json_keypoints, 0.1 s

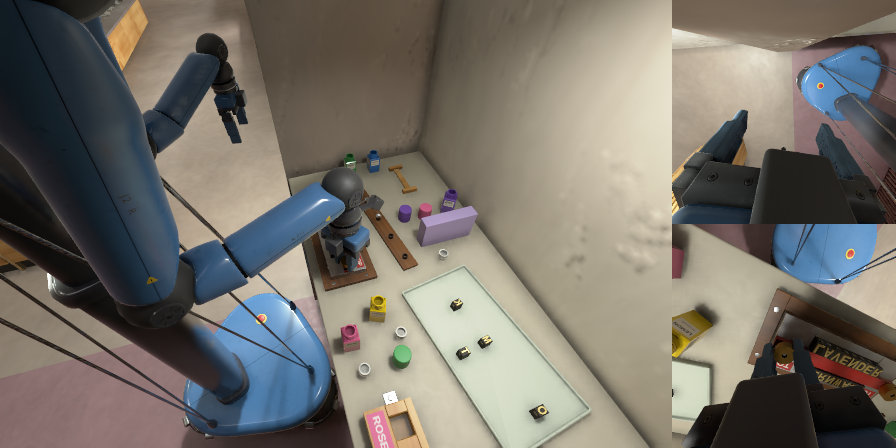R 311 -205 47, 0 0 -100, -26 97 0, 26. L 299 329 143, 1 1 -100, -56 -83 -1, 94. Base. Camera 92 -536 629, 34 57 -75, 82 -57 -6
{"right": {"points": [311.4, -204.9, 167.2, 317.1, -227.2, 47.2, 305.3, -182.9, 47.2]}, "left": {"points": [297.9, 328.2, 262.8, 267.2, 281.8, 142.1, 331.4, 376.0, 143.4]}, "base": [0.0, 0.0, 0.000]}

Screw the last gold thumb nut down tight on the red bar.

{"right": {"points": [312.3, -204.2, 167.1, 320.1, -233.7, 47.1, 304.0, -175.1, 47.0]}, "left": {"points": [298.0, 328.6, 262.6, 267.3, 282.2, 142.0, 331.6, 376.3, 143.3]}}
